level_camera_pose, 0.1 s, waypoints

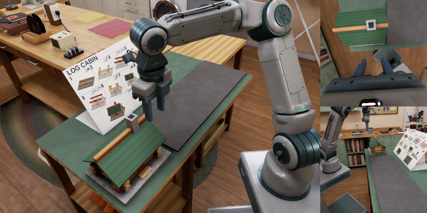R -40 446 512, -1 100 0, 61 0 79, 44. Camera 721, -4 64 77, 100 6 0
R490611378499600500561500579044

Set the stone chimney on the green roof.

done
